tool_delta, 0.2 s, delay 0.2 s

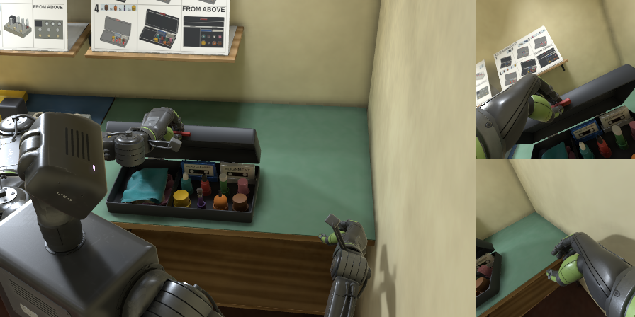R 187 1047 986, -46 57 68, 83 -1 56, 32, tips 15 23 124, 21 71 125, 4 71 125, -13 71 121, -28 73 109. L -192 900 1224, 32 78 54, -11 60 -79, 3, tips 15 -34 124, 21 -52 126, 4 -53 125, -13 -55 121, -28 -49 109. Base. Camera 1953, -2 63 77, 100 4 0

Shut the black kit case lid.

R500500500500500500500t500500500i500499500m500500500r500499500l500499500 L501535499516500504497t501492498i500504499m500502499r500500500l501500500 B500500500
